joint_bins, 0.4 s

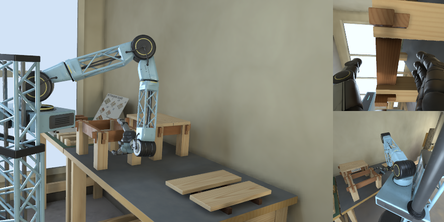R joints 45 63 -13 120 66 98 -8, 452 -164 167, 46 89 -2, -1 -2 -100, 146, tips 0 -86 176, 30 83 178, 0 83 178, -30 84 178. Torso joints 639. Base. Camera -877 -1193 565, 86 49 -15, 50 -87 5

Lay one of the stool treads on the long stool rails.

133 127 123 122 121 130 132 245 128 128 128 128 128 128 128 128 128 128 128 128 128 128 128 128
